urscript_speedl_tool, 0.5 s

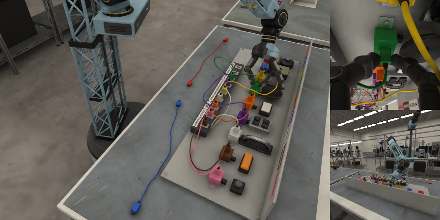R 426 696 918, -17 86 -47, 91 -4 -41, 14, tips 0 -19 174, 30 105 171, 0 18 177, -30 106 171. Base. Camera 773, 0 69 72, 100 0 0

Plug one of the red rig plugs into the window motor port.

speedl(in_tool([0.000, 0.000, 0.000, 0.00, 0.00, 0.00]), a=5)
rq_move(196)
set_thumb([0.000, -0.018, 0.005])
set_index([0.000, 0.025, -0.017])
set_middle([0.000, 0.024, 0.007])
set_ring([0.000, 0.026, -0.021])
set_base([0.000, 0.000, 0.000])
